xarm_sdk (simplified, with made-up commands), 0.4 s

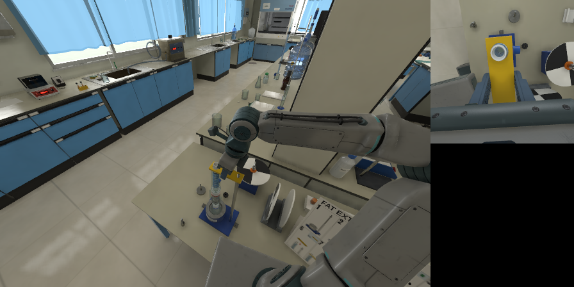R 315 247 418, 3 18 -98, 98 -18 0, 37. Base. Camera 2 178 842, 70 25 -67, 34 -94 0
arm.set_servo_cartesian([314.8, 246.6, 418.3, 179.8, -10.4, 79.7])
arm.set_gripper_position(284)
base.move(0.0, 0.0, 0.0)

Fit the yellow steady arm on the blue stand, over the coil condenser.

arm.set_servo_cartesian([315.2, 245.9, 419.9, 179.8, -10.4, 79.7])
arm.set_gripper_position(407)
